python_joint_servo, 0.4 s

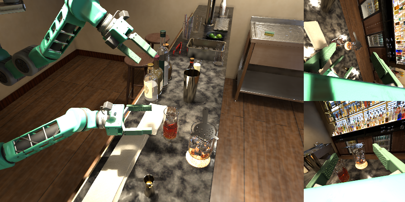R joints 7 -68 75 99 120 30 42, 492 -385 1276, 88 -47 0, -47 -88 0, 104. L joints -48 50 53 30 133 107 26, 537 -275 1455, 62 -36 -69, 10 -84 53, 104. Torso joints 439. Base. Camera 261 -856 1772, 36 69 -62, 88 -47 -1
right.servo_j([0.131, -1.180, 1.312, 1.729, 2.087, 0.524, 0.737])
right.gripper.move(0.104)
left.servo_j([-0.830, 0.877, 0.928, 0.522, 2.329, 1.875, 0.448])
left.gripper.move(0.104)
torso.move(0.439)
base.move(0.000, 0.000, 0.000)

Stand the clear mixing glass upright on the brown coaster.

finish()
